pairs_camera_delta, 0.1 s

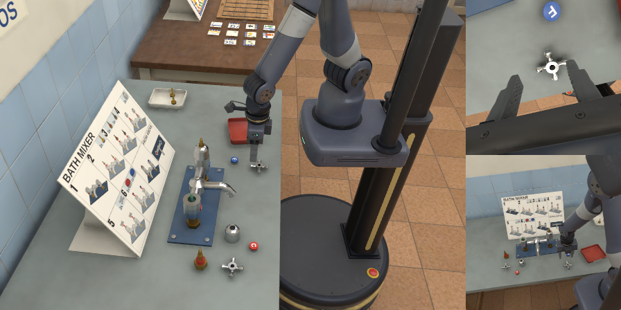R 65 -13 1270, -3 75 66, 10 -66 75, 58. Base. Camera 1732, 2 -75 -66

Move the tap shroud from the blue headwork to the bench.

position x=-34 y=-24 z=-40 rotation rx=+0.1 ry=+0.1 rz=-0.1 | base forward=+0 left=+0 turn_left=+0.0
